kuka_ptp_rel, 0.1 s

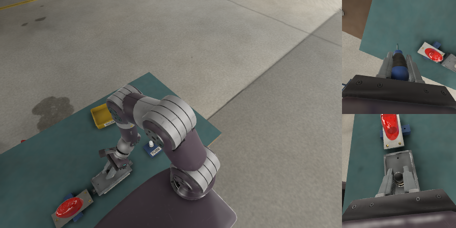R joints -10 33 66 76 95 46 6, 354 25 71, 0 73 -69, 100 0 1, 23. L joints 45 13 26 102 4 37 149, 325 441 255, 5 -1 -100, 30 -96 3, 30. Torso joints 872. Base. Camera -3 -46 858, 43 -38 -82, -66 -75 0

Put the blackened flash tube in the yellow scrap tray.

R: GRIP(0.0)
L: GRIP(20.9)
